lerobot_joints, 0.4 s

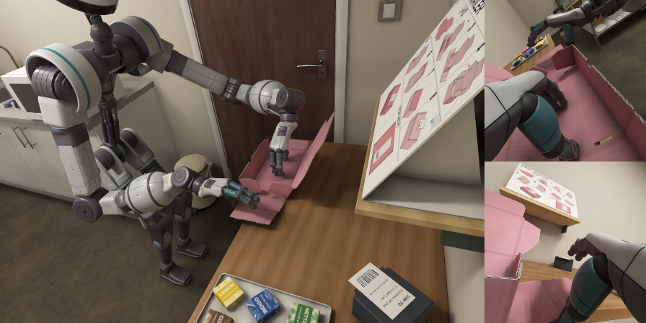R joints 14 13 -13 118 -47 -38 74, 689 -211 888, 79 1 -61, 56 -40 72, 119, tips 21 -25 145, 30 140 147, 6 140 148. L joints 64 27 -42 88 75 -80 -50, 715 53 862, 1 0 -100, -3 100 0, 75, tips 21 -10 153, 30 -105 154, 6 -105 154. Torso joints 493. Base. Camera 1068 -832 1576, -42 70 -58, 90 40 -16
{"right_j1.pos": 14.3, "right_j2.pos": 13.2, "right_j3.pos": -12.7, "right_j4.pos": 118.0, "right_j5.pos": -47.3, "right_j6.pos": -37.6, "right_j7.pos": 73.8, "right_grip.pos": 100, "right_thumb_x.pos": 21.5, "right_thumb_y.pos": -25.0, "right_thumb_z.pos": 145.5, "right_index_x.pos": 30.3, "right_index_y.pos": 140.0, "right_index_z.pos": 147.3, "right_middle_x.pos": 5.5, "right_middle_y.pos": 140.2, "right_middle_z.pos": 148.4, "left_j1.pos": 64.0, "left_j2.pos": 27.4, "left_j3.pos": -42.5, "left_j4.pos": 87.9, "left_j5.pos": 75.3, "left_j6.pos": -80.1, "left_j7.pos": -50.4, "left_grip.pos": 63, "left_thumb_x.pos": 21.1, "left_thumb_y.pos": -9.8, "left_thumb_z.pos": 152.8, "left_index_x.pos": 29.9, "left_index_y.pos": -105.1, "left_index_z.pos": 154.0, "left_middle_x.pos": 5.9, "left_middle_y.pos": -105.1, "left_middle_z.pos": 153.9, "t1.pos": 492.6, "forward.pos": 0.0, "left.pos": 0.0, "turn_left.pos": 0.0}

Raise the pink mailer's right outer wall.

{"right_j1.pos": 17.0, "right_j2.pos": 13.9, "right_j3.pos": -14.9, "right_j4.pos": 122.2, "right_j5.pos": -43.1, "right_j6.pos": -43.6, "right_j7.pos": 68.9, "right_grip.pos": 100, "right_thumb_x.pos": 21.6, "right_thumb_y.pos": -23.7, "right_thumb_z.pos": 146.0, "right_index_x.pos": 30.3, "right_index_y.pos": 140.0, "right_index_z.pos": 147.3, "right_middle_x.pos": 5.5, "right_middle_y.pos": 140.2, "right_middle_z.pos": 148.5, "left_j1.pos": 63.7, "left_j2.pos": 27.3, "left_j3.pos": -42.7, "left_j4.pos": 87.3, "left_j5.pos": 75.1, "left_j6.pos": -79.7, "left_j7.pos": -51.0, "left_grip.pos": 63, "left_thumb_x.pos": 21.8, "left_thumb_y.pos": -10.8, "left_thumb_z.pos": 153.1, "left_index_x.pos": 30.3, "left_index_y.pos": -105.1, "left_index_z.pos": 154.4, "left_middle_x.pos": 6.0, "left_middle_y.pos": -105.0, "left_middle_z.pos": 154.3, "t1.pos": 491.5, "forward.pos": 0.0, "left.pos": -0.1, "turn_left.pos": 0.0}
